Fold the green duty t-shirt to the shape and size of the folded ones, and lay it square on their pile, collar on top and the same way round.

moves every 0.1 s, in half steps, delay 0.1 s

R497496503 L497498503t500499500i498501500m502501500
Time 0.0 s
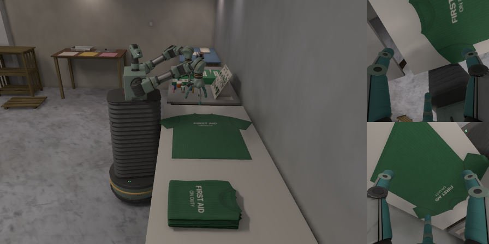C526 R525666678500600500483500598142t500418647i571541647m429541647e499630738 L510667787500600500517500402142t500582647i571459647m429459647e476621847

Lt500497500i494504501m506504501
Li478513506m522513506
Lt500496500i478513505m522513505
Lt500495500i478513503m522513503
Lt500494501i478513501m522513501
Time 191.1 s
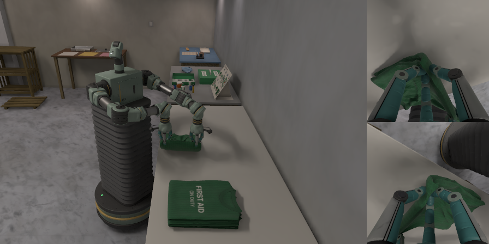C526 R473717617500600503501497600005t500489647i506509645m495509645e415650577 L524716614500600502500502400005t500511647i506492645m495490645e502667680

R501462516497500500500 L499460517
R501464516497500500500 L499464514497500500500
R501468513497500500500 L499468514
R499474511 L499474511497500500500
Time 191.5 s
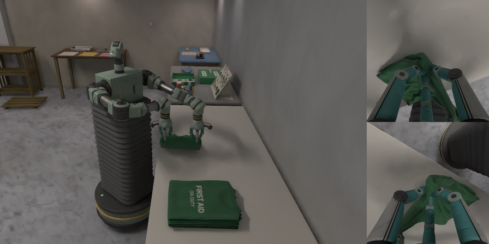C526 R474711620500600501500499600005t500489647i506509645m495509645e417645578 L524711616501600501500501400005t500511647i506492645m495490645e504665683

R500480508 L498480510
L498486507
hold
hold
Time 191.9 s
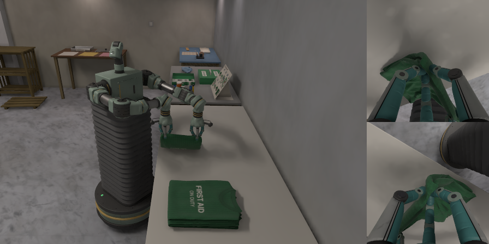C526 R474708621500600501501499600005t500489647i506509645m495509645e417643579 L524708618501600500500500400005t500511647i506492645m495490645e505664684

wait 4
L497496500
hold
hold
hold
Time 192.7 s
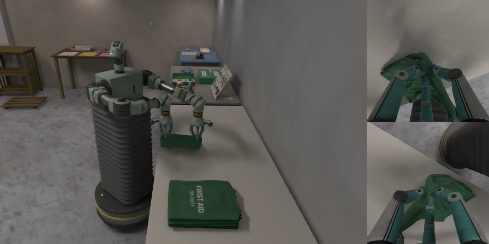C526 R474708621500600501501499600005t500489647i506509645m495509645e417643579 L524708617500600500500500400005t500511647i506492645m495490645e505664684

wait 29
R499492501497500500500 L498492504
R498488504 L498486507
R500480506 L500478508497500500500
R500474508497500500500 L501474510
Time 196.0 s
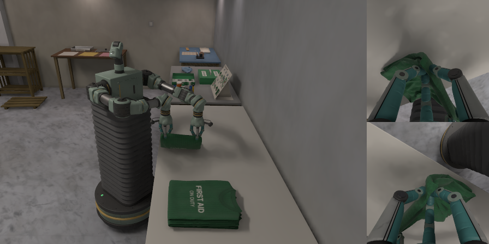C526 R474707621500600500500500600005t500489647i506509645m495509645e418642579 L524707618500600500500500400005t500511647i506492645m495490645e506663685

R502468511 L502468511
R502464511497500500500 L501464513497498500500
R503462513497500500500 L502460514496500501500
R501460513496500501500 L502458514496500501500
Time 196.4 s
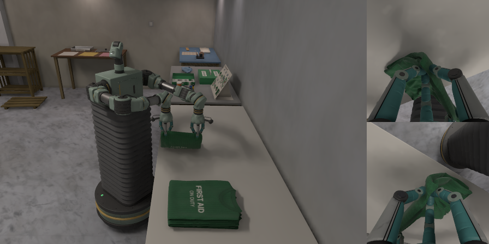C526 R475703622500600499501501600005t500489647i506509645m495509645e419638581 L525703619501600498500498400005t500511647i506492645m495490645e507660687

R502460514494500500500 L502458514496500501500
R502458514 L501458516
R502458514 L502460514497500500500
R502458514497500500500 L502458514496500498500
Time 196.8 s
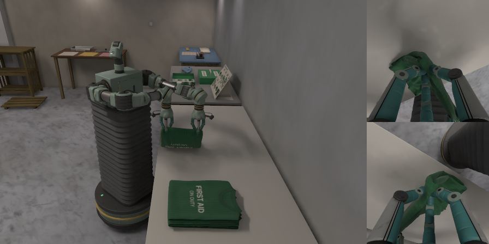C526 R475697624500600496500504600005t500489647i506509645m495509645e421632583 L525697621500600496500496400005t500511647i506492645m495490645e509657690

R502460511 L501458513494500500500
R502460511494500500500 L502458514
R502460511 L502458514
R502458514494500500500 L501458513497500500500
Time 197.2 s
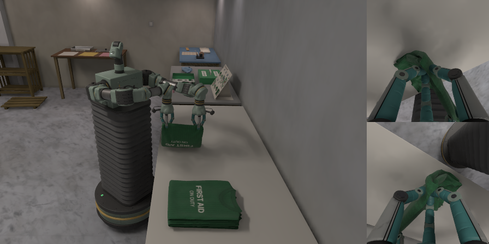C526 R476691626500600494500506600005t500489647i506508645m495509645e422626586 L526691623500600494500494400005t500511647i506492645m495490645e511653692

R502460514 L502458514497500500500
R502458514497500500500 L502458514494500500500
R501460513497500500500 L502458514
R501458513496500501500e507480517 L501460513
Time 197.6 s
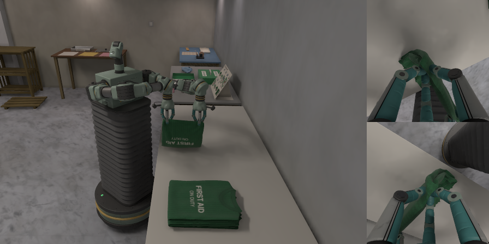C526 R477685628500600492500508600005t500489647i506508645m495509645e423621588 L527685625500600492500492400005t500511647i506492645m495490645e512650695

R501460513496500501500e509480519 L501458513497500500500
R502458514 L501458513496500501500
R502458514496500498500 L502458514
R502458514496500498500 L502458514494500500500
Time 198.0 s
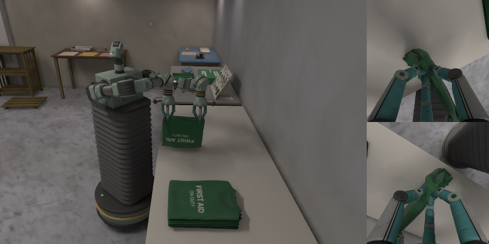C526 R477679630500600490500510600005t500489647i506508645m495509645e423616592 L528678627500599490500490401005t500511647i506492645m495490645e513645697

R501460513494500500500 L502460514
R501460513 L501460513496500498500
R501464510 L499462511497500500500
R501466510497500500500 L499466511497500500500
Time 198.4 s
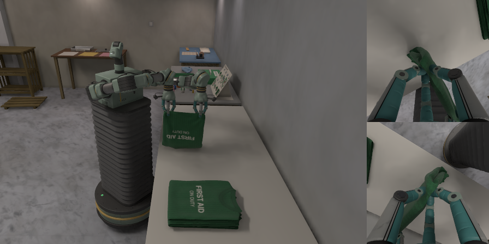C526 R478672632500599488500512599005t500489647i506508645m495509645e424611595 L528672629500599488500488401005t500511647i506492645m495490645e514642699

R500474508 L500472508
R500478506 L498478507
hold
L497490503
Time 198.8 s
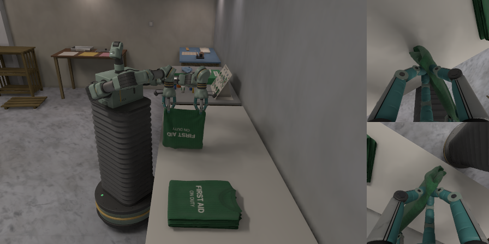C526 R479669633500599487500513599005t500489647i506508645m495509645e424609597 L529669630500599487500487401005t500511647i506492645m495490645e514640700

hold
hold
hold
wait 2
R494496500 L494496500
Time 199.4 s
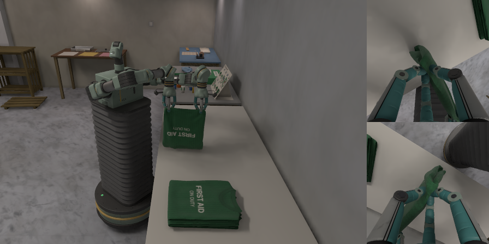C526 R479668633500599487500513599005t500489647i506508645m495509645e424609597 L529668630500599487500487401005t500511647i506492645m495490645e514639700

hold
hold
L496496498
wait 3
R496498501
R496494501 L496492501
R496482501e503492500 L496482501e498490494
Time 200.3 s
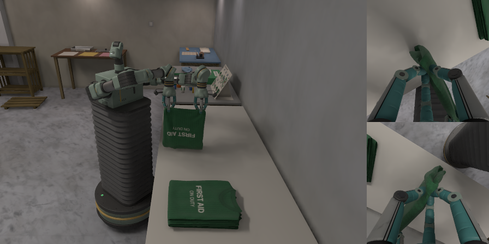C526 R479668633500599487500513599005t500489647i506508645m495509645e424608597 L529668630500599487500487401005t500511647i506492645m495490645e514639700

R496466501e503476500 L496466501e498474494
R497448500e503458500 L496448501e498458494
R496434501e501444501 L496432501e496442493
R496430501e501442501 L496430501e496440493
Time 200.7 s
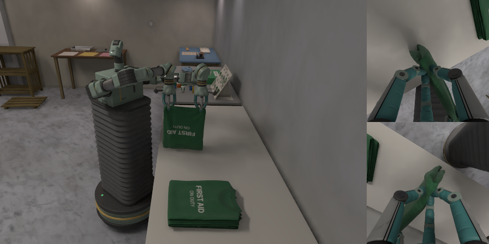C526 R479663633500599487500513599005t500489647i506508645m495509645e423602597 L529663630500599487500487401005t500511647i506492645m495490645e514633700

R494434500e503444500 L497434500e496442493
R497436500e503446500 L497438500e496444493
R497440500e503448500 L497438500e498446494
R497444500e504452499 L496444501e498450494
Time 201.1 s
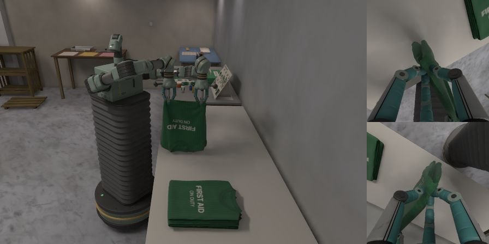C526 R479652633500599487500513599005t500489647i506508645m495509645e423592598 L529652630500599487500487401005t500511647i506492645m495490645e514623700

R496444501e504452499 L496442501e498450494
R494444500e504450499 L496442501e498450494
R494442500e504450499 L496440501e498448494
R496442498e504450499 L496442501e498448494
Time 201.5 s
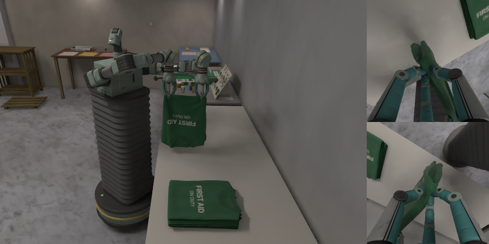C526 R479643633500599487500513599005t500489647i506508645m495509645e423583597 L529643630500599487500487401005t500511647i506492645m495490645e514614700

R497448500e506454498 L496448501e499454493
R497462500e506464498 L497462500e500466494
R496478501e506482498 L497476500
hold
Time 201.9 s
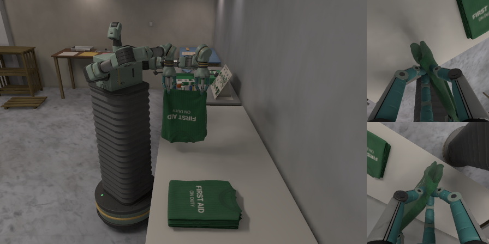C526 R479636633500599487500513599005t500489647i506508645m495509645e424576597 L529636630500599487500487401005t500511647i506492645m495490645e514607700

hold
hold
L494494500
hold
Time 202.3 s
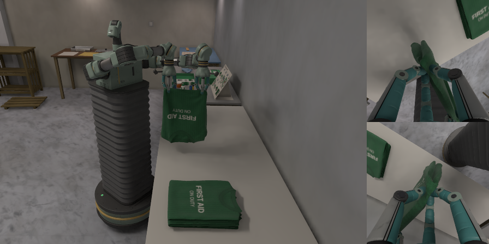C526 R479636633500599487500513599005t500489647i506508645m495509645e424576597 L529636630500599487500487401005t500511647i506492645m495490645e514607700

hold
hold
hold
hold
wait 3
